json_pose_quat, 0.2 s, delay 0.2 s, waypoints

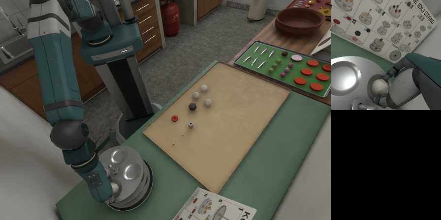R 755 -12 164, -16 -11 -98, 98 12 -17, 23, tips 15 21 125, 15 74 125, 7 44 65. Camera 931 201 705, -61 3 -79, 23 96 -14
{"arm": {"position": [0.755, -0.012, 0.164], "rotation": [0.024, -0.655, -0.749, 0.095], "gripper": 0.023, "thumb": [0.015, 0.021, 0.125], "index": [0.015, 0.074, 0.125], "middle": [0.007, 0.044, 0.065]}}

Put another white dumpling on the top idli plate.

{"arm": {"position": [0.756, -0.012, 0.164], "rotation": [0.023, -0.656, -0.749, 0.095], "gripper": 0.026, "thumb": [0.015, 0.018, 0.125], "index": [0.015, 0.075, 0.125], "middle": [0.006, 0.044, 0.071]}}
